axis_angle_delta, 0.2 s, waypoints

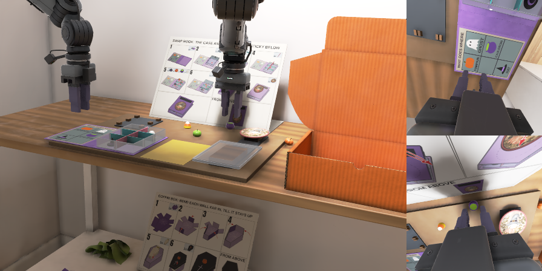R 456 -85 64, -1 0 -100, 2 -100 0, 28. L 211 287 82, 0 0 -100, -100 -1 0, 29. Base. Camera -810 -559 376, 88 39 -28, 42 -91 3

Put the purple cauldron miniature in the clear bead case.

right position: 0.2 0.1 -0.6; rotation: 0.09 -0.38 -0.92 0.7
left position: -0.1 0.6 0.0; rotation: -0.53 0.60 0.60 0.1
